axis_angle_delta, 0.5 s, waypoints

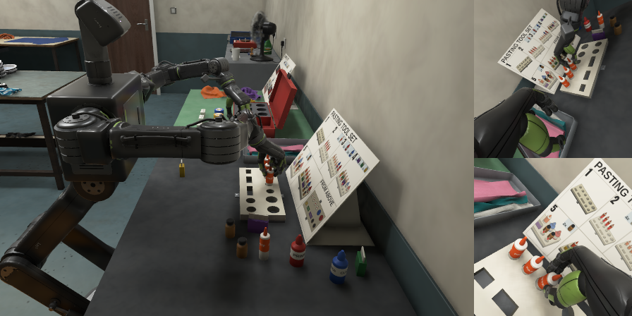R 519 68 77, -2 0 -100, 97 24 -2, 19, tips 16 32 124, 24 65 125, 6 65 125, -10 43 56, -22 42 51. L 411 310 174, 1 0 -100, -78 63 -1, 43, tips 15 -17 124, 23 -76 126, 7 -76 126, -10 -40 66, -21 -39 60. Base. Camera 377 -928 620, 3 90 -44, 100 -2 2

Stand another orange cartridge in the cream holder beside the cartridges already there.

right position: 0.0 0.0 -0.1; gripper: 2.8; thumb: 0.0 -0.7 0.0; index: 0.0 0.4 0.0; middle: 0.0 0.4 0.0; ring: 0.0 -0.1 0.2; little: 0.0 -0.1 0.1
left position: 0.0 0.0 0.0; gripper: 4.4; thumb: 0.0 0.0 0.0; middle: 0.0 0.0 0.0; ring: 0.0 0.0 0.0; little: 0.0 0.0 0.0
base: 0.0 0.0 0.0
